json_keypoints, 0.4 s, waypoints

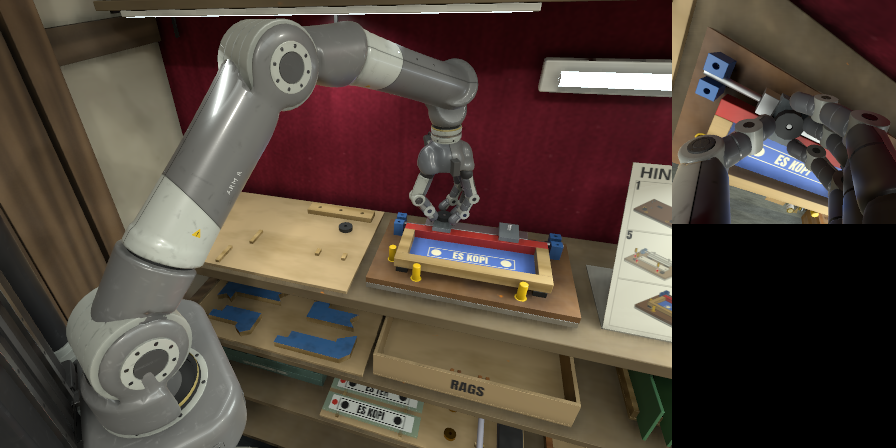R 710 104 98, 5 -2 -100, 92 -40 5, 30, tips 0 -22 174, 30 15 175, 0 31 179, -30 15 175. Camera 116 -448 582, 42 73 -54, 85 -52 -5
{"arm": {"points": [704.2, 106.4, 218.1, 687.3, 113.9, 96.9, 732.8, 94.3, 99.5], "thumb": [0.0, -21.5, 173.8], "index": [30.3, 14.6, 174.7], "middle": [0.0, 31.4, 178.6], "ring": [-30.3, 15.1, 174.5]}}

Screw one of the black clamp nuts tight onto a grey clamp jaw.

{"arm": {"points": [704.3, 108.3, 219.0, 695.0, 115.5, 98.3, 723.2, 95.3, 99.9], "thumb": [0.0, -15.7, 172.9], "index": [30.3, 18.2, 176.3], "middle": [0.0, 15.1, 174.8], "ring": [-30.3, 19.0, 176.3]}}
